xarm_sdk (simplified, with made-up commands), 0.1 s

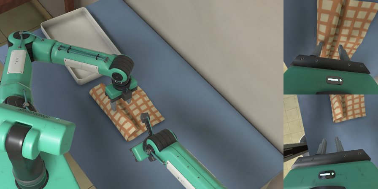R 422 112 126, -6 49 -87, 99 12 0, 29. L 471 348 53, -1 0 -100, 99 13 -1, 54. Camera 9 -555 1503, 31 50 -81, 88 -47 4
right.set_servo_cartesian([421.8, 111.8, 125.8, -179.7, -29.8, 97.0])
right.set_gripper_position(227)
left.set_servo_cartesian([470.8, 347.8, 53.3, -179.7, 0.2, 97.4])
left.set_gripper_position(419)

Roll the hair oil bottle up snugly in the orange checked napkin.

right.set_servo_cartesian([421.9, 111.7, 125.7, -179.7, -29.8, 97.0])
left.set_servo_cartesian([498.1, 351.6, 51.1, -180.2, 0.2, 97.4])
